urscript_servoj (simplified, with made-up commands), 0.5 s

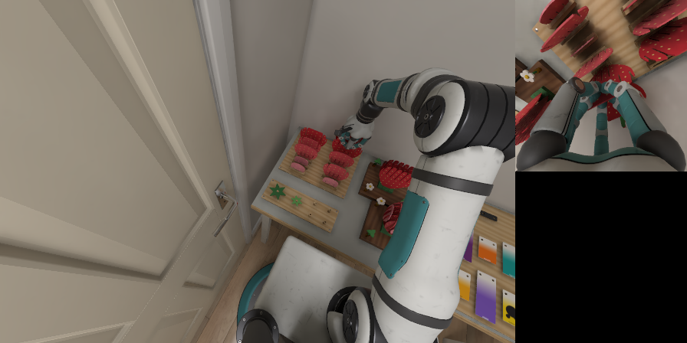R joints -15 41 88 0 50 14, 639 156 129, 0 0 -100, 100 0 0, 10, tips 0 -11 145, 9 -1 147, 7 12 147, -7 12 147, -9 -2 147. Torso joints 710. Base. Camera 1 220 831, 44 24 -87, 48 -88 0
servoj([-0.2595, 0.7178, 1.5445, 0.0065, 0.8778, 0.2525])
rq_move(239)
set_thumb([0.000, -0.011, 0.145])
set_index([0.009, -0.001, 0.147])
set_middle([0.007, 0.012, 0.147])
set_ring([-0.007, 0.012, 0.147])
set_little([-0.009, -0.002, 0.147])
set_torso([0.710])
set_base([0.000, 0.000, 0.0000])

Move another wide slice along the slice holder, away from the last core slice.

servoj([-0.2600, 0.7283, 1.5428, 0.0065, 0.8688, 0.2530])
rq_move(255)
set_thumb([0.000, -0.009, 0.144])
set_index([0.006, 0.003, 0.144])
set_middle([0.005, 0.006, 0.144])
set_ring([-0.004, 0.006, 0.144])
set_little([-0.005, 0.002, 0.144])
